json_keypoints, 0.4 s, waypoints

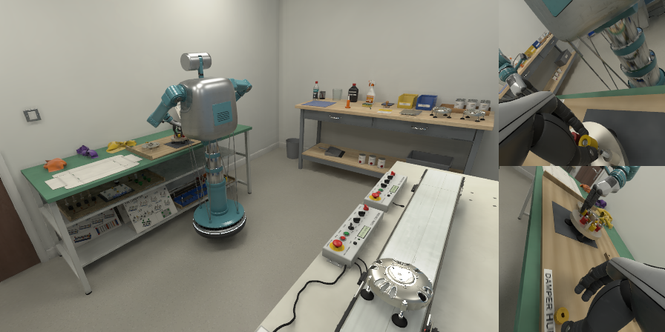R 298 -293 70, 0 0 -100, 65 76 0, 42, tips 15 18 124, 24 76 125, 6 75 125. L 393 31 93, 0 0 -100, 64 77 -1, 8, tips 15 -30 125, 15 -62 126, 7 -44 66. Base. Camera -1534 1245 739, 62 -67 -41, -75 -66 -4
{"right": {"points": [298.4, -292.8, 189.7, 278.3, -316.6, 69.7, 318.6, -269.1, 69.7], "thumb": [15.3, 18.2, 124.3], "index": [23.9, 76.0, 125.4], "middle": [5.9, 74.9, 125.4]}, "left": {"points": [393.4, 31.7, 213.0, 402.0, 41.7, 92.9, 384.3, 20.4, 93.0], "thumb": [14.6, -30.4, 124.7], "index": [15.3, -62.2, 125.6], "middle": [6.6, -44.0, 66.3]}, "base": [0.0, 0.0, 0.000]}

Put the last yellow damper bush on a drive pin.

{"right": {"points": [298.4, -292.8, 189.6, 280.4, -314.1, 69.7, 316.5, -271.6, 69.6], "thumb": [15.3, 22.9, 124.1], "index": [23.8, 72.4, 125.1], "middle": [5.9, 70.9, 125.2]}, "left": {"points": [393.3, 31.8, 200.9, 399.6, 39.0, 80.9, 386.9, 23.6, 81.0], "thumb": [14.8, -37.3, 122.9], "index": [16.2, -55.5, 123.7], "middle": [6.5, -44.0, 66.1]}}
